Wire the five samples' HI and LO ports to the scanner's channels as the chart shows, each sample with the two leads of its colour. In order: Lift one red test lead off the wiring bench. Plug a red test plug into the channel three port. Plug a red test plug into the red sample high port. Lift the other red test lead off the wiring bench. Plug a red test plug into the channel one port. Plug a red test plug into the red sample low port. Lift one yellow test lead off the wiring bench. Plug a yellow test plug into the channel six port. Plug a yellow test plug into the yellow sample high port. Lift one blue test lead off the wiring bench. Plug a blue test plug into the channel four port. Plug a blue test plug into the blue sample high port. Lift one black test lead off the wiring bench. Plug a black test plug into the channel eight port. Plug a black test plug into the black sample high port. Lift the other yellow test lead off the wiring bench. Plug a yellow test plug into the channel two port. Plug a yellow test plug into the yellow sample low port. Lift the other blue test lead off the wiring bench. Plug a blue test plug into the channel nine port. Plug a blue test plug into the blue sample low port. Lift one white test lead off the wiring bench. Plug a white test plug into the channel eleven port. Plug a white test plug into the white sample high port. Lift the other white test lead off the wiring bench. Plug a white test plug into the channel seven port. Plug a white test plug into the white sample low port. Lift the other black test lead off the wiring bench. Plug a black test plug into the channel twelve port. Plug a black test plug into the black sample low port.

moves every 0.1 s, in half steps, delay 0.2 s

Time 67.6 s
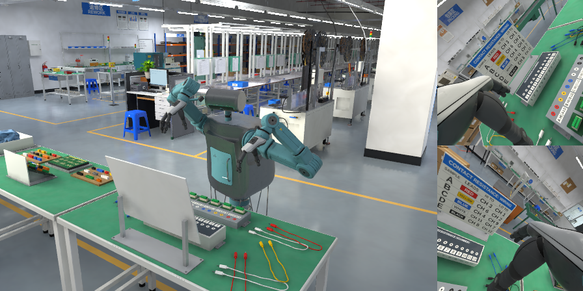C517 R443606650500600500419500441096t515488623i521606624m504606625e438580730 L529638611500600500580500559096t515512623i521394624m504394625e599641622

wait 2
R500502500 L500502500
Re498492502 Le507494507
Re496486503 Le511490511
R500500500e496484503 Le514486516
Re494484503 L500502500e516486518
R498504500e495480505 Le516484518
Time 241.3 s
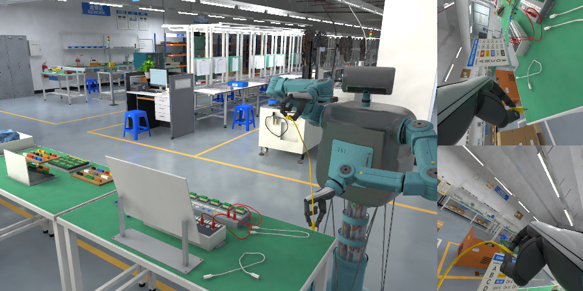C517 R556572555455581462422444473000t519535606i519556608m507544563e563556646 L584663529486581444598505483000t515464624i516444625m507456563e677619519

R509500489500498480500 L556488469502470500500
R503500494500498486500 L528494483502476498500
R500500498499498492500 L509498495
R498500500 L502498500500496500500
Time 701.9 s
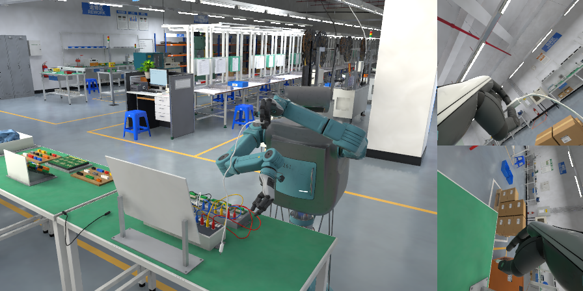C517 R532661548443582490517500401014t515526625i515567626m506543574e508642627 L531571526472557423520582554000t518464605i519444607m506455562e614589554

R480508451e512480487
R480500469498500500500e499478494
Re496486498
hold
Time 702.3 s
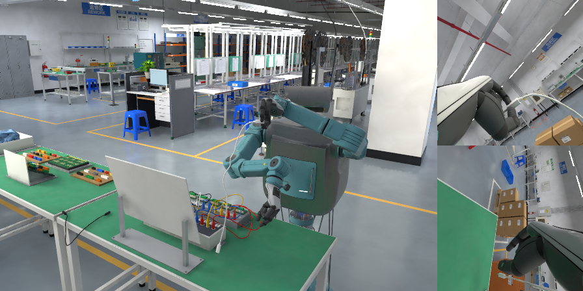C517 R534665537443582491517501401014t515526625i515567626m506543574e515641622 L531571526472558423520582554000t518464605i519444607m506455562e614589554

hold
hold
hold
hold
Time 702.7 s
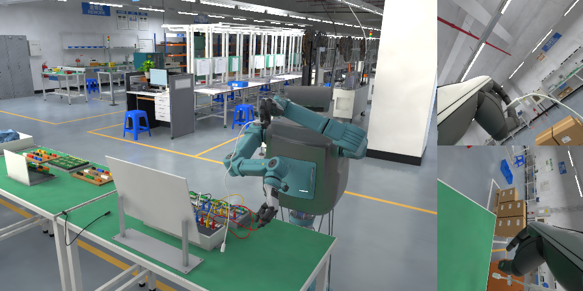C517 R532665535443582490517500401014t515526625i515567626m506543574e514639622 L531571526472557423520582554000t518464605i519444607m506455562e614589554

hold
hold
hold
hold
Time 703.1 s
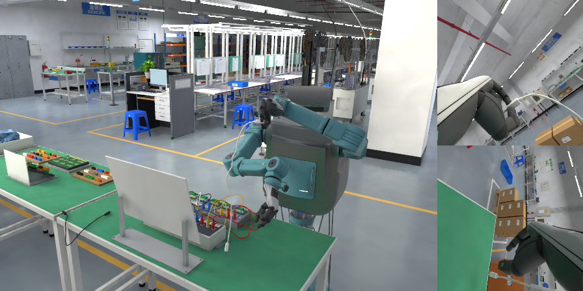C517 R532665535443582490517500401014t515526625i515567626m506543574e514639622 L531571526472558423520582554000t518464605i519444607m506455562e614589554

hold
hold
hold
hold
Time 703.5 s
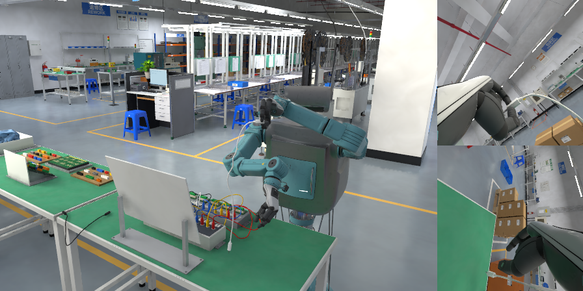C517 R532665535443582490517500401014t515526625i515567626m506543574e514639622 L531571526472558423520582554000t518464605i519444607m506455562e614589554

hold
Lt502486494i504517487
hold
hold
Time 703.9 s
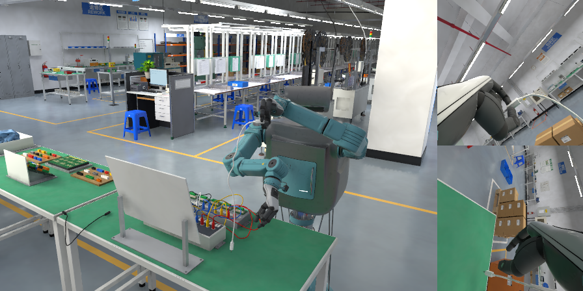C517 R532665535443582490517500401014t515526625i515567626m506543574e514639622 L531571526472558423520582554000t518464605i519444607m506455562e614589554

hold
hold
hold
hold
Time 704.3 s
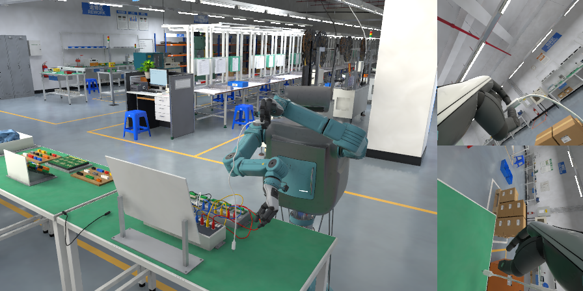C517 R532665535443582490517500401014t515526625i515567626m506543574e514639622 L531571526472557423520582554000t518464605i519444607m506455562e614589554

hold
hold
hold
hold
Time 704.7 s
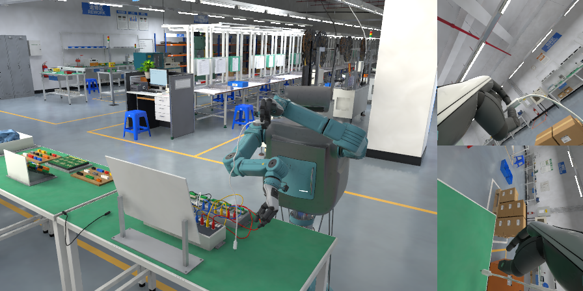C517 R532665535443582490517500401014t515526625i515567626m506543574e514639622 L531571526472558423520582554000t518465605i519444607m506455562e614589554

hold
hold
hold
hold
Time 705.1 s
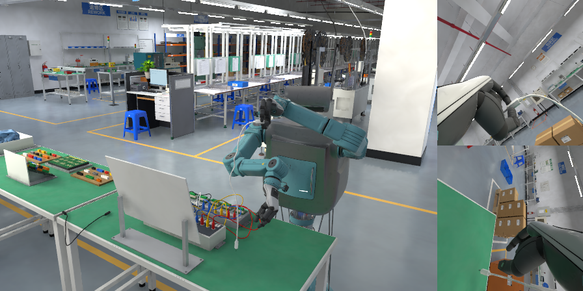C517 R532665535443582490517500401014t515526625i515567626m506543574e514639622 L531571526472558423520582554000t518465605i519444607m506455562e614589554

hold
hold
hold
hold
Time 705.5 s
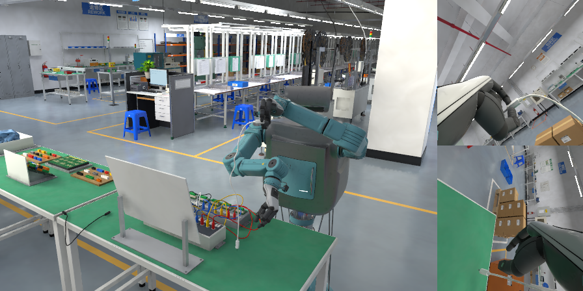C517 R532665535443582490517500401014t515526625i515567626m506543574e514639622 L531571526472558423520582554000t518465605i519444607m506455562e614589554

hold
hold
hold
hold
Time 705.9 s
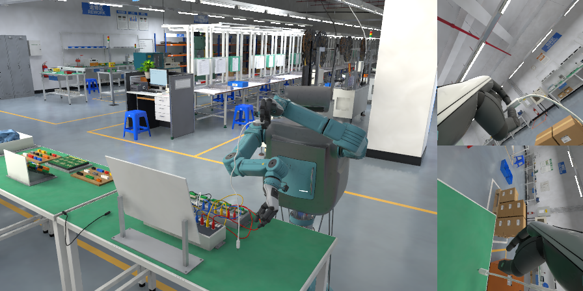C517 R532665535443582490517500401014t515526625i515567626m506543574e514639622 L531571526472558423520582554000t518465605i519444607m506455562e614589554

hold
hold
hold
hold
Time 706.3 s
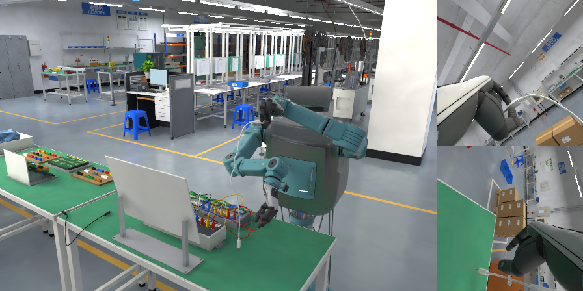C517 R532665535443582490517500401014t515526625i515567626m506543574e514639622 L531571526472558423520582554000t518465605i519444607m506455562e614589554

hold
hold
hold
hold
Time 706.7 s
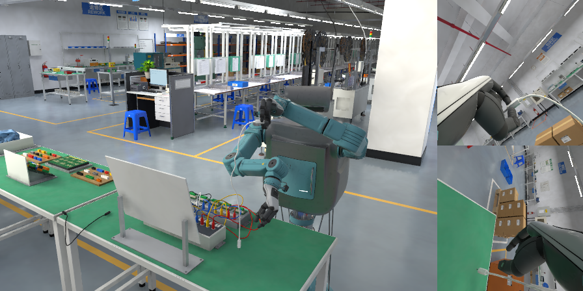C517 R532665535443582490517500401014t515526625i515567626m506543574e514639622 L531571526472558423520582554000t518465605i519444607m506455562e614589554

hold
hold
hold
hold
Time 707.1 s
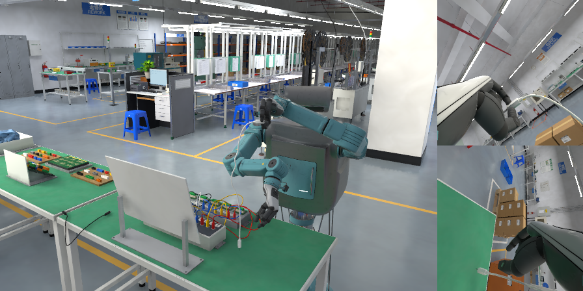C517 R532665535443582490517500401014t515526625i515567626m506543574e514639622 L531571526472558423520582554000t518465605i519444607m506455562e614589554

hold
hold
hold
hold
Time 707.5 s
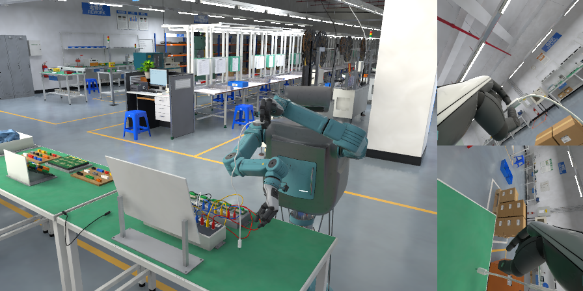C517 R532665535443582490517500401014t515526625i515567626m506543574e514639622 L531571526472558423520582554000t518465605i519444607m506455562e614589554

hold
hold
hold
hold
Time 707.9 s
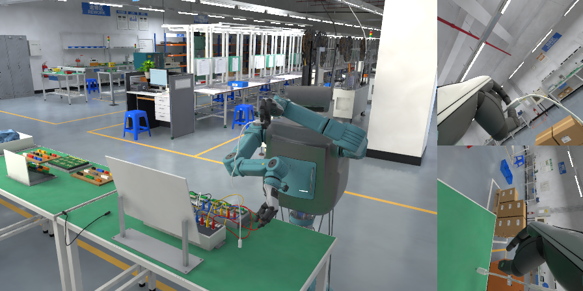C517 R532665535443582490517500401014t515526625i515567626m506543574e514639622 L531571526472558423520582554000t518465605i519444607m506455562e614589554

hold
hold
hold
hold
